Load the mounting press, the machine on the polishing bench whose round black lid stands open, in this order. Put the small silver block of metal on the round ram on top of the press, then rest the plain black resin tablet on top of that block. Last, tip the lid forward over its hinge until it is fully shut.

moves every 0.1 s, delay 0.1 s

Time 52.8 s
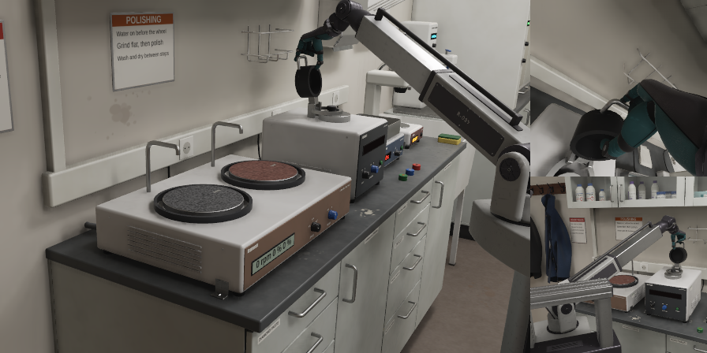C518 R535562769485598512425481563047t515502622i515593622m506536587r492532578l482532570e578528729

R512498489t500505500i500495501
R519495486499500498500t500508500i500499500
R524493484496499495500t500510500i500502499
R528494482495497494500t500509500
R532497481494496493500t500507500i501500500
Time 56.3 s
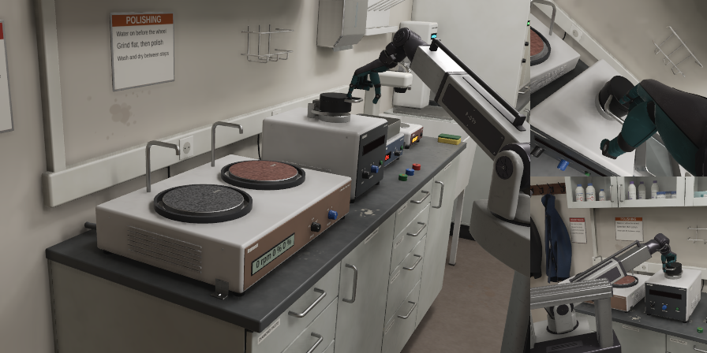C518 R581585744493600505413491549048t515501622i515594621m506536587r492532578l482532571e619547709

R504478496i500499500
R508471494i499501500
R513468490i499502500
R517472488
R516479489
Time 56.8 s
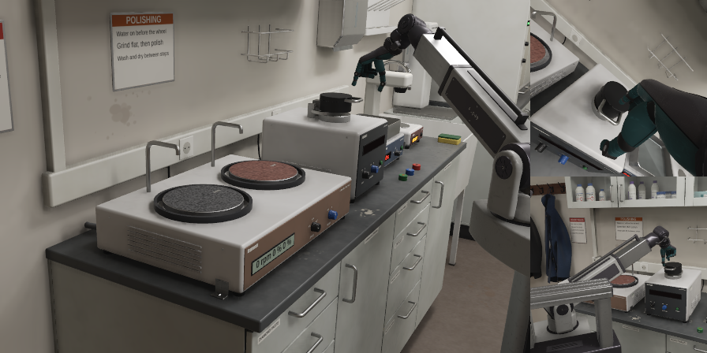C518 R586572741493600504413492549049t515501622i515593622m506536587r492532578l482532571e623535706

R512486491
R507493494
hold
hold
hold
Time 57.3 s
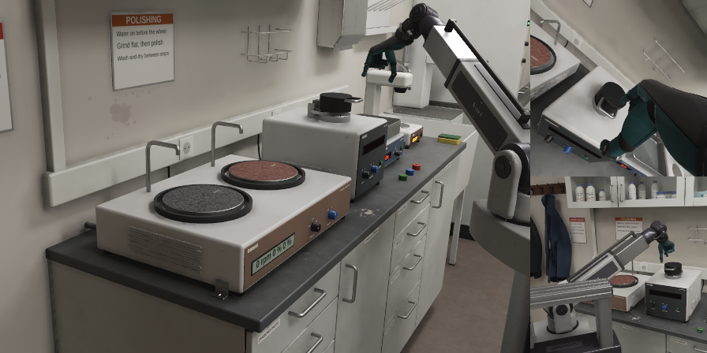C518 R591567738493600504413492549049t515501622i515593621m506536587r492532578l482532571e627532705

hold
hold
hold
hold
hold
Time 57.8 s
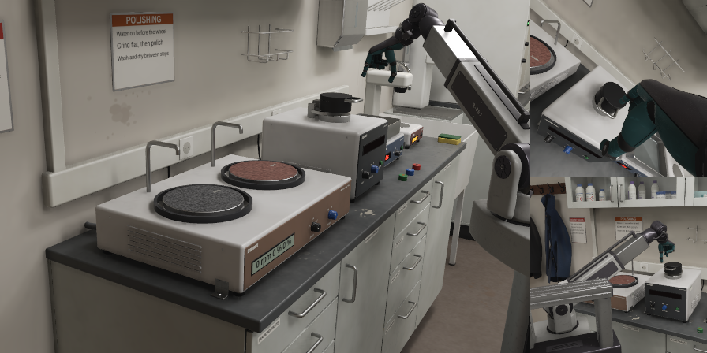C518 R590567738493600504413492549049t515501622i515593621m506536587r492532578l482532571e627532705

hold
hold
hold
hold
hold
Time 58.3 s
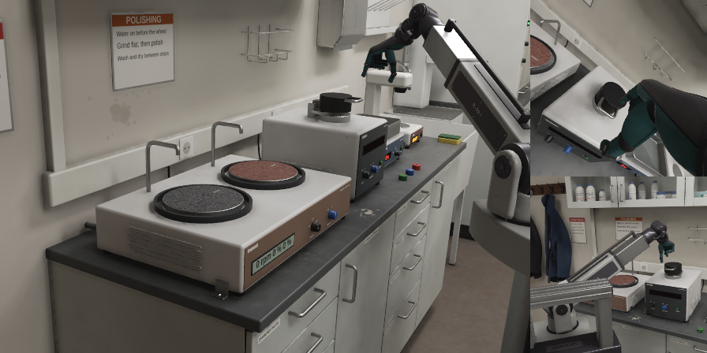C518 R590567738493600504413492549049t515501622i515593621m506536587r492532578l482532571e627532705

done
